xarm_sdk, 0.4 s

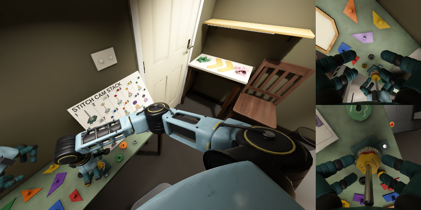R 372 137 50, 0 0 -100, -99 14 0, 39, tips 19 -28 112, 19 28 112, -19 27 112, -19 -28 112. L 441 321 173, 0 0 -100, 85 -53 0, 36, tips 19 26 111, 19 -26 110, -19 -26 110, -19 26 111. Base. Camera 122 -39 611, 58 -35 -74, -52 -85 0
right.set_servo_cartesian([372.3, 137.1, 49.9, -179.9, 0.0, -98.3])
right.set_gripper_position(300)
right.move_thumb(18.6, -28.0, 112.2)
right.move_index(18.6, 27.6, 111.8)
right.move_middle(-18.6, 27.3, 111.5)
right.move_ring(-18.6, -27.6, 111.9)
left.set_servo_cartesian([440.6, 320.9, 173.2, 179.8, 0.0, 57.8])
left.set_gripper_position(273)
left.move_thumb(18.6, 26.1, 110.5)
left.move_index(18.6, -25.9, 110.2)
left.move_middle(-18.6, -25.8, 110.1)
left.move_ring(-18.6, 26.3, 110.6)
base.move(0.0, 0.0, 0.0)

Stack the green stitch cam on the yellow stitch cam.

right.set_servo_cartesian([372.6, 136.8, 75.5, -179.9, 0.2, -97.5])
right.set_gripper_position(302)
right.move_thumb(18.6, -28.5, 111.6)
right.move_index(18.6, 27.7, 111.9)
right.move_middle(-18.6, 27.8, 112.1)
right.move_ring(-18.6, -28.5, 111.6)
left.set_servo_cartesian([440.6, 320.7, 173.3, 179.8, 0.0, 57.8])
left.set_gripper_position(271)
left.move_thumb(18.6, 25.9, 110.0)
left.move_index(18.6, -25.5, 110.2)
left.move_middle(-18.6, -25.5, 110.2)
left.move_ring(-18.6, 25.9, 110.6)
base.move(0.2, -0.1, 0.0)
